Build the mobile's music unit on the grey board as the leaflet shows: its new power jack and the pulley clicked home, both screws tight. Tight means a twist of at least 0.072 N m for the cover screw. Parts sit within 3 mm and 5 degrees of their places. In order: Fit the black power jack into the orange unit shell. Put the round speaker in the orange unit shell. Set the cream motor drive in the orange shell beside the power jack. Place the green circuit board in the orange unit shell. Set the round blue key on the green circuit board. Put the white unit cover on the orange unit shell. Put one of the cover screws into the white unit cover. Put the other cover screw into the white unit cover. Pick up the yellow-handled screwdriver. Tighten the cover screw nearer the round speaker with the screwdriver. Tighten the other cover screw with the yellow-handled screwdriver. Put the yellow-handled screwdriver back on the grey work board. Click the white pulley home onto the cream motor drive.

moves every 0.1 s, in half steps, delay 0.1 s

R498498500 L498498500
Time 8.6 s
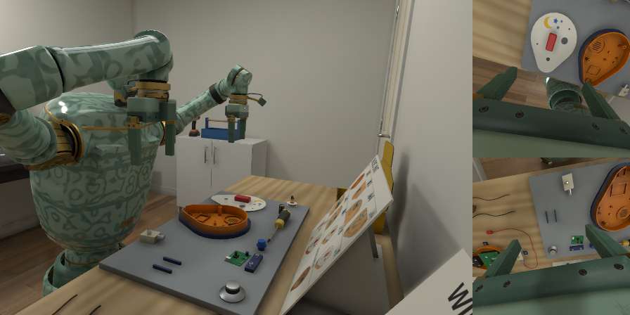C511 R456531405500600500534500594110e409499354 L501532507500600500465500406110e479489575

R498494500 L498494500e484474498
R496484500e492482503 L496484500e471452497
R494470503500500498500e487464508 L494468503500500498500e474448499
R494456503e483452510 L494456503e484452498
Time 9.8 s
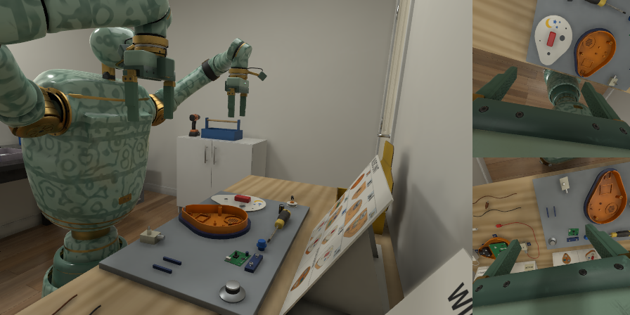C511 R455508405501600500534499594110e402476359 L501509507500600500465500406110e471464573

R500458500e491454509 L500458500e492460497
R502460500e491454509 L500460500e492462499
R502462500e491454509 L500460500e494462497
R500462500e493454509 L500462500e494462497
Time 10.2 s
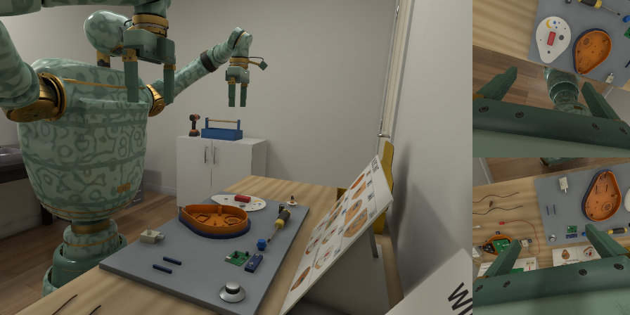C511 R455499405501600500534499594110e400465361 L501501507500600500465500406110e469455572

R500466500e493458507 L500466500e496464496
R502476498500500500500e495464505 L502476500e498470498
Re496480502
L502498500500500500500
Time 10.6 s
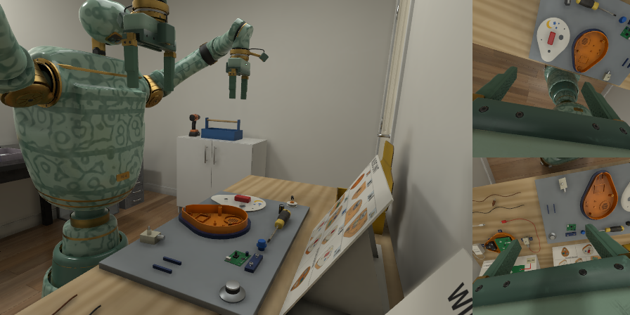C511 R456493405500600500534499594110e399456363 L501494507500600500465500406110e468448571

hold
R500496500500500500500
hold
hold
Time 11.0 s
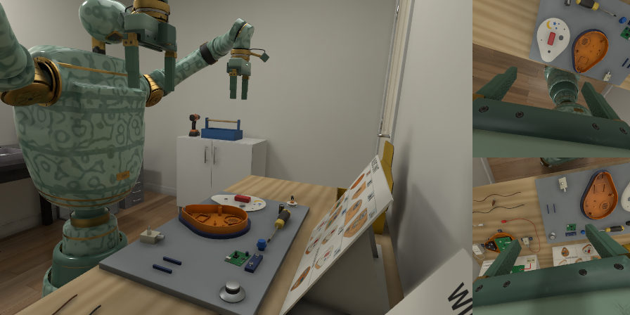C511 R456493404500600501534499594110e399456363 L501495507500600500465500406110e468448571

B502502498
B507507494
B513514489
B517518486
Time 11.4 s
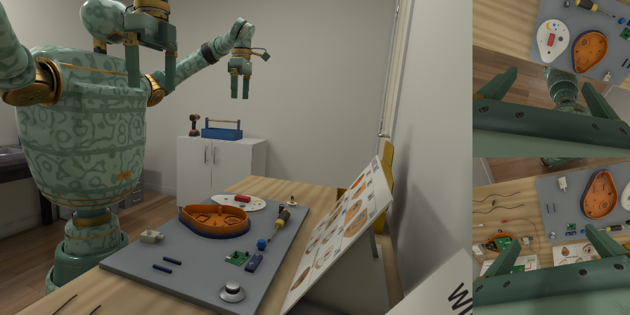C511 R457493404500600501535499594110e399456364 L503494506501600500464500407110e471447571

B520521484
B521522482
B520521483
B518518486
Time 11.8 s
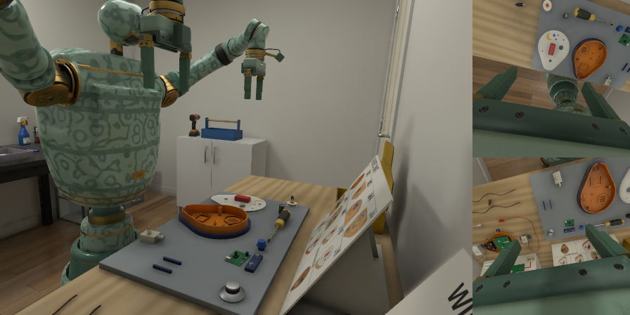C511 R464493406500600500540499592110e404456368 L516495506500600500460500408110e485447571

B514514489
B508508493
hold
hold
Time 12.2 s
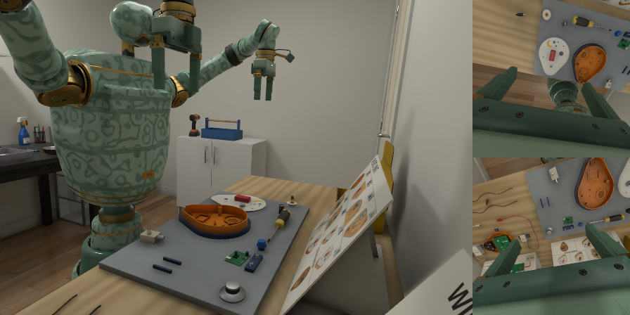C511 R469493407500600500542500591110e407456370 L523495505500600500457500410110e495447571

hold
hold
hold
hold
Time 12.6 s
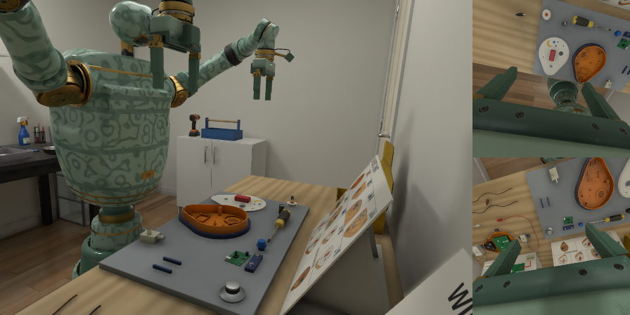C511 R468493407500600500542499591110e407456370 L522495505500600500457500410110e495447571

hold
E493495
E473481
E453467
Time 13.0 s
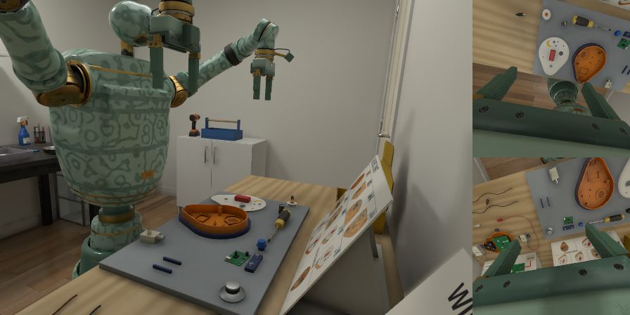C511 R468493407500600500542499591110e407456370 L522495505500600500457500410110e495447571

E445462
E458471
hold
hold
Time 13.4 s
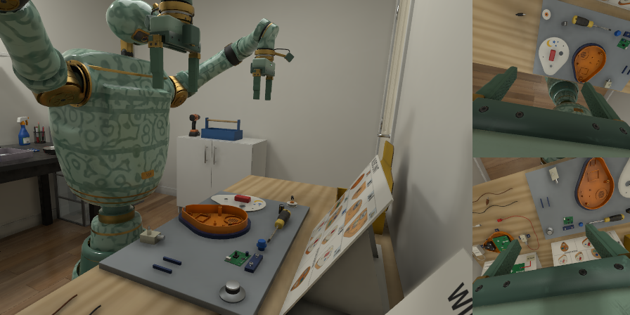C511 R468493407500600501542499591110e407456370 L522495505500600500457500410110e495447571

hold
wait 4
R499500503
R501502506502502499500
R501502511506504499500
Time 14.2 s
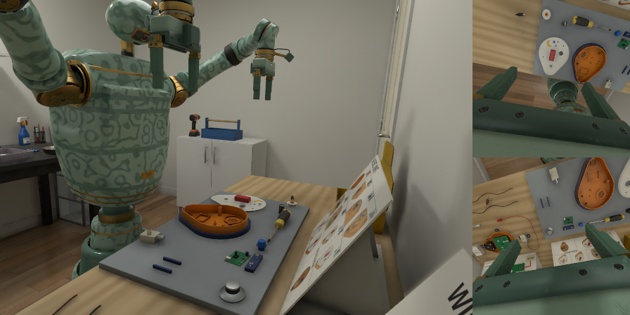C511 R468493407500600500542499591110e407456370 L522495505500600500457500410110e495447571

R501504517511506499500e497500499
R503506525515508499500e496502497
R503506534519510498500e498506496
R504506542523514498500e497510495
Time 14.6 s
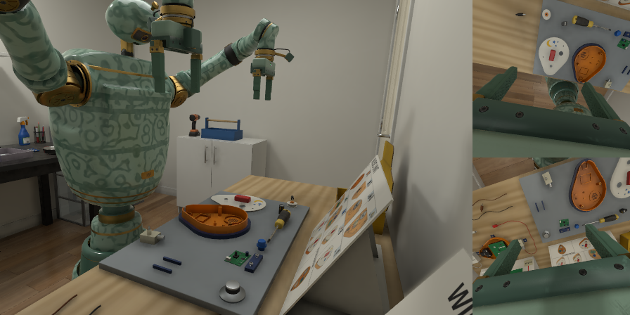C511 R469494410501600508546493588110e407456370 L522495505500600500457500410110e495447571

R505506548529518500500e497510495
R505502557534520502500e499512494
R504496565539524504500e497512493
R505490573545530507500e498516492
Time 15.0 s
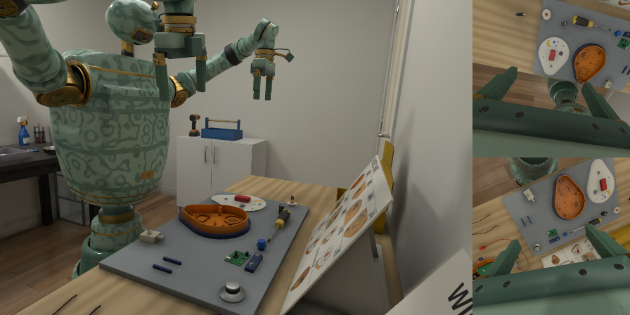C511 R470495419503597524555479581110e408458369 L522495505500600500457500410110e495447571

R508482578552536511500e498518492
R509470580556540516500e496518491
R510458579562546524500e497516493
R514446577566550533500e495522489
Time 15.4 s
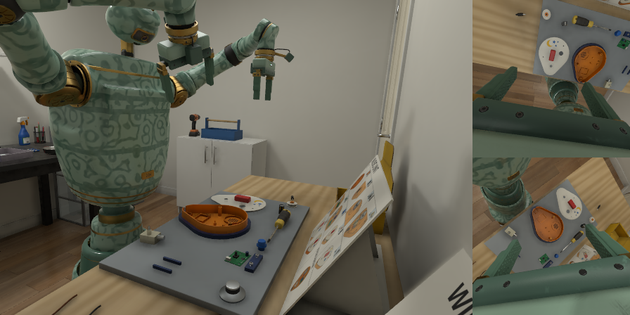C511 R471492437506581558576459550110e407461368 L522495505500600500457500410110e495448571

R521436569570552540500e495522489
R530426559576554548500e495524489
R538418544580556558500e493522490
R549416524582558567500e493524490
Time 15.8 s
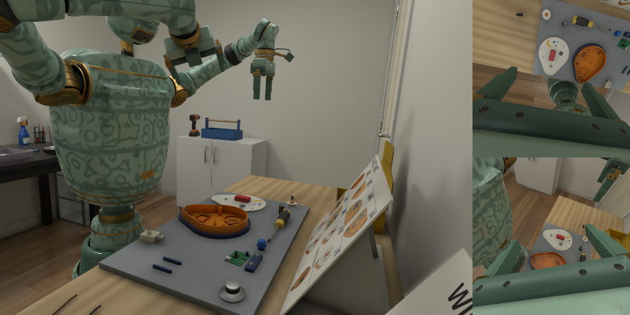C511 R476479451515548587596473499110e407465366 L522495505500600500457500410110e495447571

R559420503585558577500e493524490
R569430483588556585500e493524490
R579448461593556589500e494524492
R585470440595556595500e491526491
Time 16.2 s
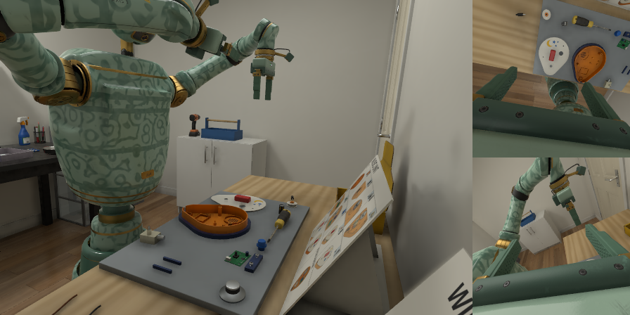C511 R488463453539507592583540462110e406469364 L522495505500600500457500410110e495447571

R584496425594554597500
R581524414595554599500
R570550410594556597500
R554572408590556593500
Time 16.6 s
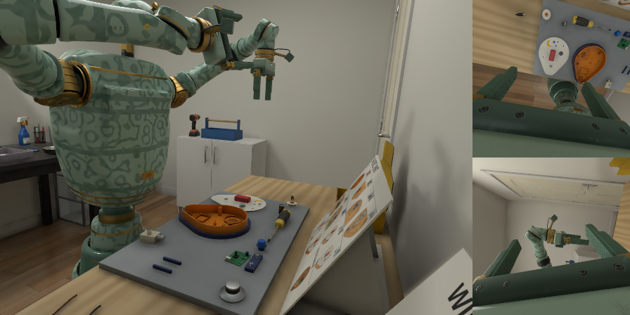C511 R506461438574492567518598492110e404473363 L522495505500600500457500410110e495448571

R535594411584558591500e495520494
R513610419581558588500
R491620429575558584500
R470624441567558581500e497508499
